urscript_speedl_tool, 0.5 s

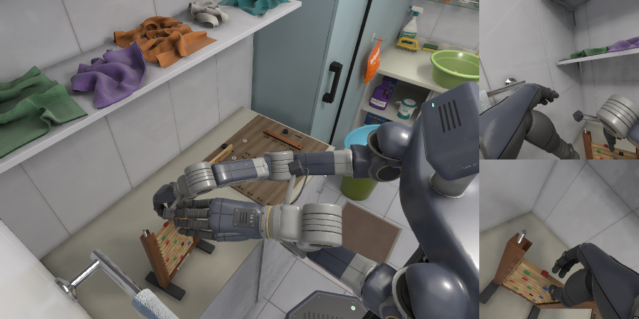R -202 768 538, -1 100 -1, -89 0 45, 19, tips 15 29 124, 24 63 125, 6 63 125, -10 42 56, -22 41 51. L -65 532 379, -55 71 44, 83 52 20, 96, tips 15 12 123, 21 -106 124, 4 -106 125, -13 -107 122, -28 -104 102. Base. Camera 1852, 0 70 71, 100 0 0

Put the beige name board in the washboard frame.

speedl(in_tool([-0.057, -0.135, 0.001, 0.01, 0.00, 0.03]), a=5) # right
rq_move(154) # right
set_thumb([0.000, -0.008, 0.000]) # right
set_index([0.000, 0.009, 0.000]) # right
set_middle([0.000, 0.009, 0.000]) # right
set_ring([0.000, -0.002, 0.012]) # right
set_little([0.002, -0.004, 0.012]) # right
speedl(in_tool([-0.001, 0.000, -0.001, 0.00, 0.00, 0.00]), a=5) # left
rq_move(0) # left
set_thumb([0.000, 0.000, 0.000]) # left
set_index([0.000, 0.000, 0.000]) # left
set_middle([0.000, 0.000, 0.000]) # left
set_ring([0.000, 0.000, 0.000]) # left
set_little([0.000, 0.000, 0.000]) # left
set_base([0.000, 0.000, 0.000])
